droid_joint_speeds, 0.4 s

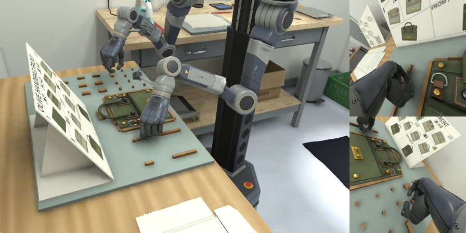R joints 86 26 -70 122 39 -91 -10, 404 -276 69, 0 -1 -100, 97 26 -1, 7, tips 18 31 107, 18 62 108, 7 44 74, -10 40 66, -21 39 60. L joints -4 27 -27 89 -19 -90 52, 539 96 9, 3 1 -100, -91 -42 -3, 1, tips 18 -34 106, 18 -56 108, 7 -44 67, -10 -40 60, -21 -40 54. Torso joints 553. Base. Camera 1077 736 640, -60 -58 -55, -72 70 4

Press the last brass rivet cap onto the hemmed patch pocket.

[0.00, 0.00, 0.00, 0.00, 0.00, 0.00, 0.00, 0.93, 0.000, 0.000, 0.000, 0.000, 0.000, 0.000, 0.000, 0.000, 0.000, 0.000, 0.000, 0.000, 0.000, 0.000, 0.000, -0.02, 0.05, 0.01, 0.05, 0.02, -0.09, -0.03, 1.00, 0.000, 0.000, 0.000, 0.000, 0.000, 0.000, 0.000, 0.000, -0.008, 0.000, -0.002, -0.003, -0.001, -0.003, -0.005, 0.000, 0.000, 0.000, 0.000]
